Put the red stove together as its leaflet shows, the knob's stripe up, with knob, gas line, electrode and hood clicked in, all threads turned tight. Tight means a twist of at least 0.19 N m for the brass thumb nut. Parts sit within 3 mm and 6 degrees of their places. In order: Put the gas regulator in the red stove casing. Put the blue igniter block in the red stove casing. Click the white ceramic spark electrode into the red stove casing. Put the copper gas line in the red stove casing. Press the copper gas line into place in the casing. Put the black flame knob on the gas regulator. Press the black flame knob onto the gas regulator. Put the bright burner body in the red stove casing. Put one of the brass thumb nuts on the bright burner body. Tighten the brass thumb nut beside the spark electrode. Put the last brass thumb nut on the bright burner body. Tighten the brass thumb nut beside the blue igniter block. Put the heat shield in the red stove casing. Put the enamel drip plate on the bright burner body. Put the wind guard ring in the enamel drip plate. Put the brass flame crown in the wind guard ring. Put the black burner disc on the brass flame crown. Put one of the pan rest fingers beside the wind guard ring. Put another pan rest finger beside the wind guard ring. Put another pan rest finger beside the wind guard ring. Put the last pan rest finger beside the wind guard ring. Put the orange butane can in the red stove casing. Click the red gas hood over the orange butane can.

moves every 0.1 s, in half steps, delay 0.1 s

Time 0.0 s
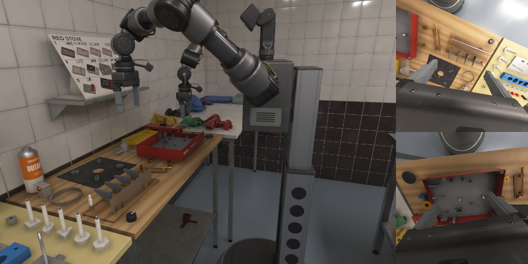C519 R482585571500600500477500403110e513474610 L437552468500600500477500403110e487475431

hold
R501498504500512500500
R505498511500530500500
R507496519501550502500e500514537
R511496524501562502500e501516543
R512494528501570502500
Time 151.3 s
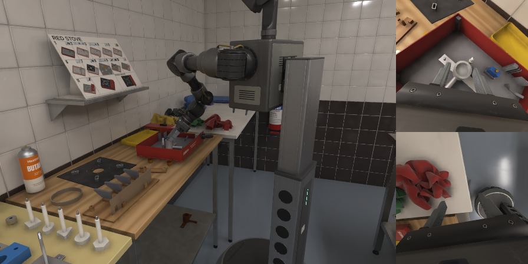C519 R568605660492598515593513466076e621511677 L457613567433574489477494597052e475512560

L460456415543460474500
L449466402544450470500
L443476395543446468500e364456305
L442500402537446467500e380492288
L444524407532446464500e398534269
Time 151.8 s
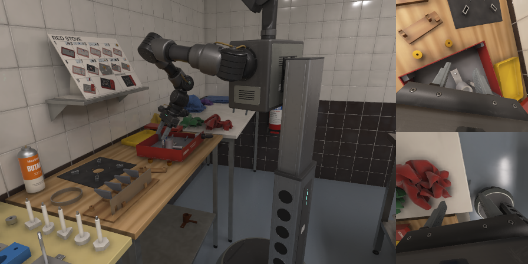C519 R568605660492599515593513466076e621511677 L446606545456590495438474574052e445499522

L453548428523448463500e428572289
L466562449518452460500e459588333
L478566471514462461500
L488564485510468462500
L496558493506476469500
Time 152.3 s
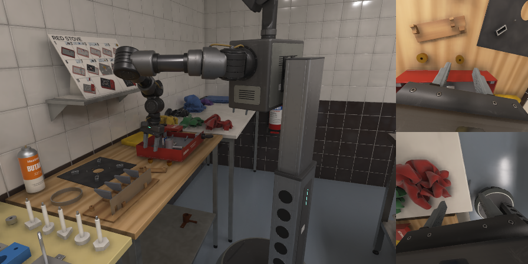C519 R568604660492598515593513466076e621511677 L438620533489599499410491542052e435516485

L499554496504482478500
L499538498503490487500
hold
hold
hold
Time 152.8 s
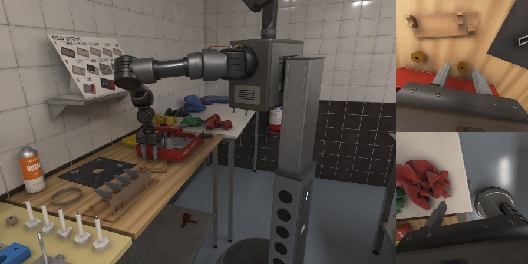C519 R568604660492598515593513466076e621511677 L437628532501600500406501534052e435522483

hold
hold
L501514502501502502495
L499526502
L500530500
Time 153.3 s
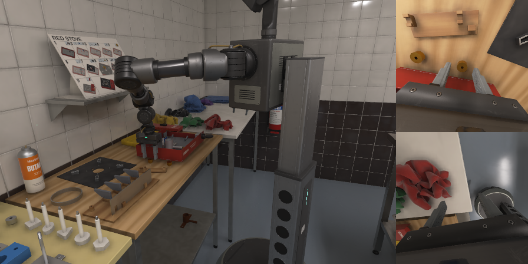C519 R568605660492598515593513466076e621511677 L438630533500600500406500535047e435523484

L500524500
hold
hold
L500500500
hold
hold
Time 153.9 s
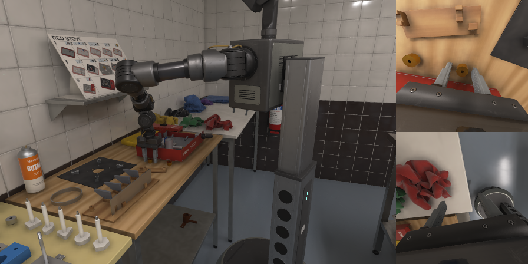C519 R568605660492598515593513466076e621511677 L438634533500600500406500535047e435525485

L500500500500500500460
L500500500500500500460
L500498500500500500460
L500498500500500500464
hold
hold
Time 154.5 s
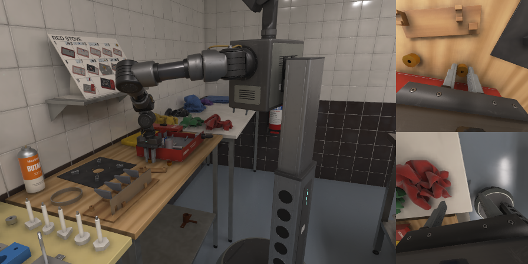C519 R568605660492598515593513466076e621511677 L438633533500600500406500535025e435525485

L499488498500498500500
L501466498500496500500
L501444496500484500500e497462488
L504430493498468501500e497454482
L504424493498452499500e497456480
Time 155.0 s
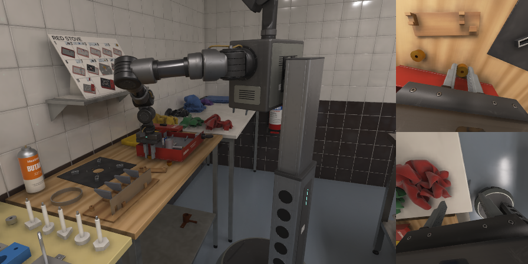C519 R568605660492598515593513466076e621511677 L438624532499600500403499524025e435519482

L506424498498442499500e500458484
L511428516499438498500
L516442535500436500500
L523460554500438500500
L530484566500438500500
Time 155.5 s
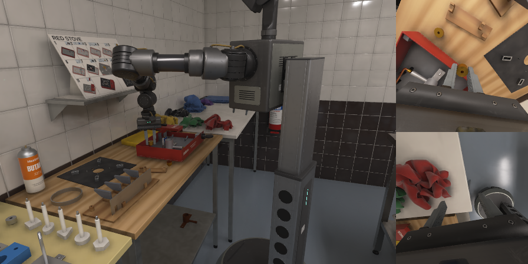C519 R568604660492598515593513466076e621511677 L441609537500600500404500473024e435512484

L535506569500442500500
L539522566502444499500e506520569
L538534556502448499500
L535540546500454500500
L528542536500464500500
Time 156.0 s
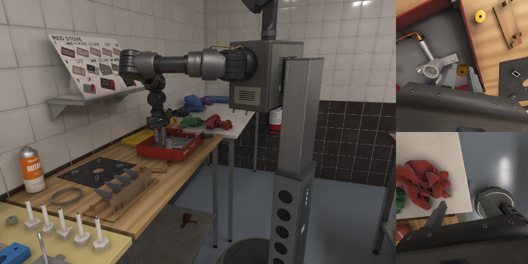C519 R568605660492598515593513466076e621511677 L450614552500600500426500433025e436517500

L519544524500476500500
L509536512502486499500
L505518505
L502504499
hold
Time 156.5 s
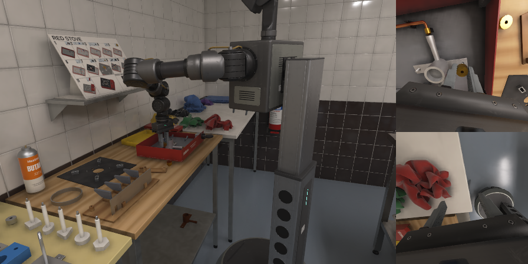C519 R568605660492598515593513466076e621511677 L452621555500600500434500425025e437523504

hold
hold
L498502501
L498504499
L499508498
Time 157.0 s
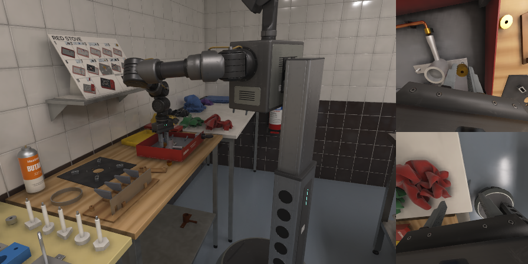C519 R568605660492598515593513466076e621511677 L452621555500600500434500425025e437523504

L500510500
L500510500
L500510500
L502510499
L502512499
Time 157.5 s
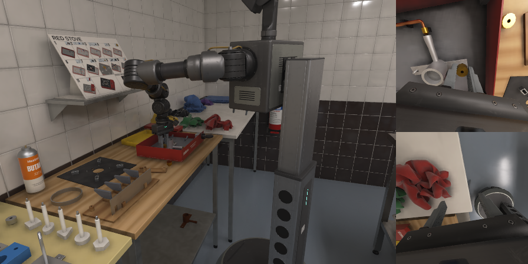C519 R568605660492598515593513466076e621511677 L452624555500600500434500425025e437525504

L500510500
L499512498498500501500
L500510500
L502510499
L500500500
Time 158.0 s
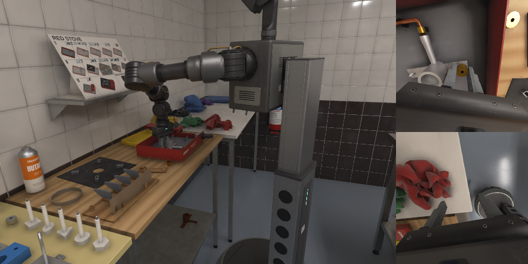C519 R568604660492598515593513466076e621511677 L452626555500600500434500425024e438527505

hold
hold
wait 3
L502500499500548500500
L502500499500598500500
L502500499500628500500e501476510
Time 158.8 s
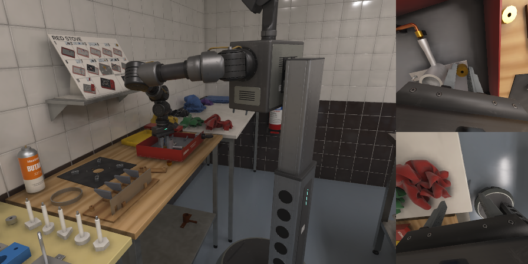C519 R568605660492598515593513466076e621511677 L452626555500600500415500448024e438526505

L499500498500628500500
L499500498500628500500
L499500498500628500500e502478514
L499500498500626500500
L499500498500628500500e502488508
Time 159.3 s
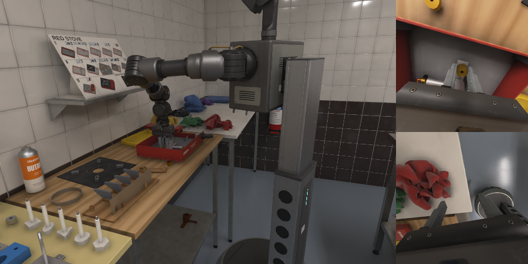C519 R568605660492598515593513466076e621512677 L452626555500600500414500552024e438520508

L498500499500628500500
L498500499500630500500e500502500
L498500499500628500500
Re500502500 L498500501501628502500e500502500
Re498500501 L498500501501626502500e499504498
